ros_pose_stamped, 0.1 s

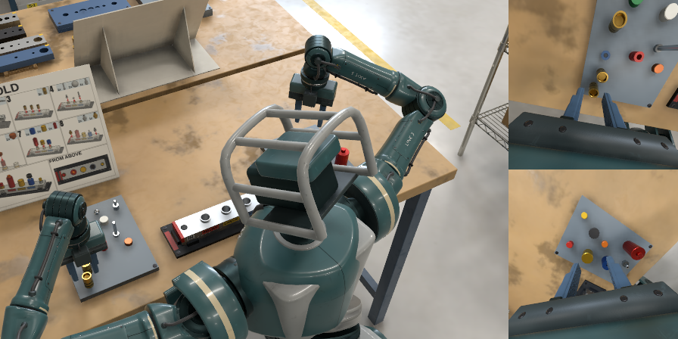R 341 -341 146, 0 0 -100, -83 -55 0, 48. L 340 320 69, 1 0 -100, -19 -98 0, 34. Base. Camera -429 535 1138, 52 -47 -72, -64 -76 3
right_pose: {position: {x: 0.3408, y: -0.3413, z: 0.1457}, orientation: {x: -0.881, y: 0.472, z: -0.001, w: 0.000}}
right_gripper: {position: 0.0479}
left_pose: {position: {x: 0.3397, y: 0.3202, z: 0.0686}, orientation: {x: -0.995, y: 0.097, z: -0.003, w: 0.000}}
left_gripper: {position: 0.0339}
base: {forward: 0.0000, left: 0.0000, turn_left: 0.000}

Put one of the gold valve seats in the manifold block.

left_pose: {position: {x: 0.3395, y: 0.3194, z: 0.0618}, orientation: {x: -0.995, y: 0.097, z: -0.003, w: 0.000}}
base: {forward: -0.0001, left: 0.0000, turn_left: 0.000}
